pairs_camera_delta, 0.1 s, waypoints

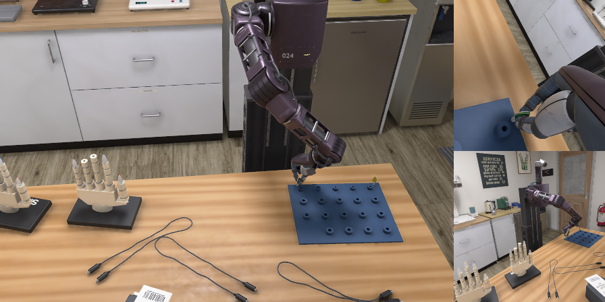R 231 90 1441, 0 77 64, -64 -49 59, 0, tips 13 30 105, 14 44 105, 6 36 62, -8 34 55, -18 33 50. Base. Camera 1877, 0 -77 -63

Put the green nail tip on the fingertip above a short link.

position x=+1 y=+0 z=+0 rotation rx=+0.1 ry=+0.3 rz=+0.3 grip=+1 thumb thumb_x=+1 thumb_y=+6 thumb_z=-2 index index_x=+1 index_y=-6 index_z=-2 middle middle_x=+0 middle_y=+0 middle_z=-2 ring ring_x=+0 ring_y=+0 ring_z=-1 little little_x=+1 little_y=+0 little_z=-2 | base forward=+0 left=+0 turn_left=+0.0
